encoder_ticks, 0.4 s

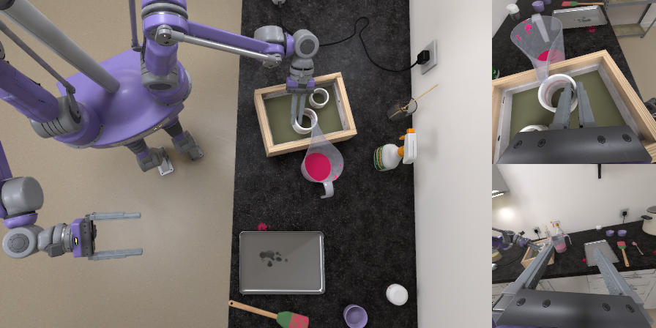R joints 12 -11 100 81 78 105, 426 -35 333, 39 90 -19, 85 -43 -30, 80. L joints 68 14 126 55 93 86, 313 497 104, 68 -35 -64, -46 -89 0, 10. Torso joints 321. Camera 485 222 1147, -11 6 -99, 45 89 1
2187,1920,3185,2971,2936,3243,80,2817,2206,3487,2670,3101,3021,10,321

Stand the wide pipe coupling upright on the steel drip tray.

2187,1920,3185,2971,2935,3243,80,2862,2103,3421,2668,3135,2999,0,321
